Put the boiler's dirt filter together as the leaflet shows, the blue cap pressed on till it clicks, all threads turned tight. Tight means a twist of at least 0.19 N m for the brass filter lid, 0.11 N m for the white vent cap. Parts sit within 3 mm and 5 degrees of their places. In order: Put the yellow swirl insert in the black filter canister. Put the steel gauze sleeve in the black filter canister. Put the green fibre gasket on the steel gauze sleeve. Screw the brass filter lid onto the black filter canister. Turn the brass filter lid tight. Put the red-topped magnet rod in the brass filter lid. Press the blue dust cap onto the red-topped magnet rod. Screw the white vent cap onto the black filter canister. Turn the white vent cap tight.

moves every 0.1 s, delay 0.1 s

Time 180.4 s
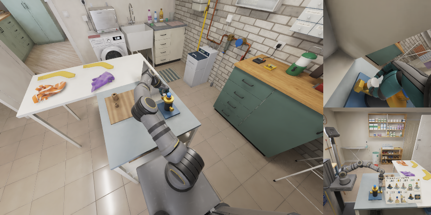C550 R500645403502600497599498514011t511523604i514556605m505537556e478588321 E474550

R501499501500481501500t500498500i500501500
R501499501499458502500t501500500i500499500
R501499500499440502500t500499500i500499500
R501499499499432502500t501497500i501502500
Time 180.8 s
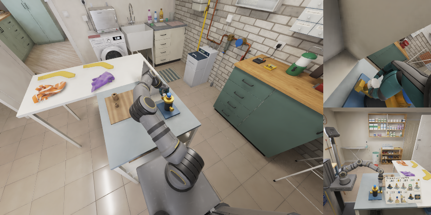C550 R501645404501600497589501546014t511520604i514556605m505537557e477579315 E474550

R500501498499429502500
R500501499499432502500t499500500i501500500
R500499499500450501500t500501500i499499500m500500502
R500497500501471501500t501502500i498500500m500500506
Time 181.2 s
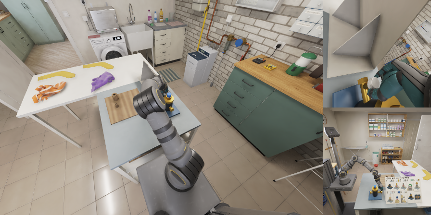C550 R500645404502600496535503594016t511519604i514557605m505537557e490563310 E474550

R499497500501488501500t502505500i498497500m500500505
R499499501500495501500
hold
R501499501500498500500i501497499
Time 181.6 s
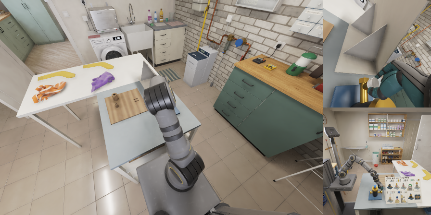C550 R500645404502600497524503597013t512521604i512556605m505537562e494561310 E474550

Rt501510497i502490497m500500498
Rt502517495i503484495m500500497
Rt502518495
Rt502518495i502484495m500500497
hold
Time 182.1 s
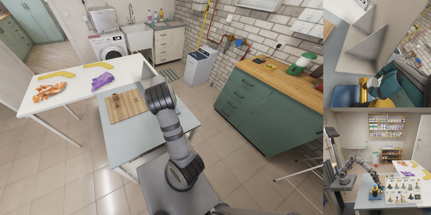C550 R500645404502600497523503597010t512522604i514554605m505537558e494561309 E474550

Rm500500497
R500500500500512500500t502518494
R500500500500533500500
R500500500500553499500m500500498
R500499501501565498500
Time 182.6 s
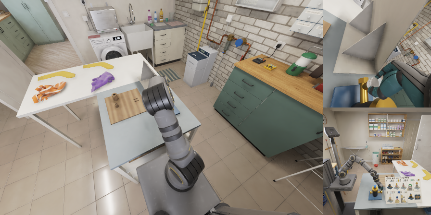C550 R500645404501600496540503591010t512523604i513554605m506537556e486565310 E474550

R500499501501570497500
R500499501502571496500t502517495m500501498
R500499500501560496500
R500499499500540497500
